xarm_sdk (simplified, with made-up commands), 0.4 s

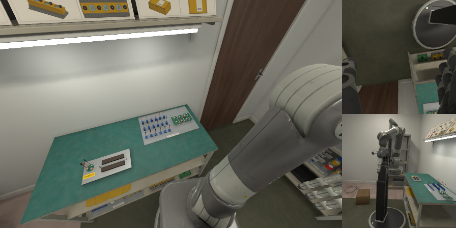R 33 -470 384, 0 0 -100, 0 100 0, 152, tips 0 -92 176, 30 90 178, 0 90 178, -30 90 178. Base. Head -7 46. Camera 20 146 896, 69 -9 -72, -12 -99 0
arm.set_servo_cartesian([32.9, -470.5, 384.5, 180.0, -0.1, -180.0])
arm.set_gripper_position(850)
arm.move_thumb(0.0, -92.3, 176.1)
arm.move_index(30.3, 90.1, 178.2)
arm.move_middle(0.0, 90.1, 178.2)
arm.move_ring(-30.3, 90.1, 178.2)
base.move(0.0, 0.0, 0.0)
head.move(-7.1, 45.8)

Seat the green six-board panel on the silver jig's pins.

arm.set_servo_cartesian([32.9, -470.4, 384.5, 180.0, 0.0, -180.0])
base.move(0.0, 0.0, 11.7)
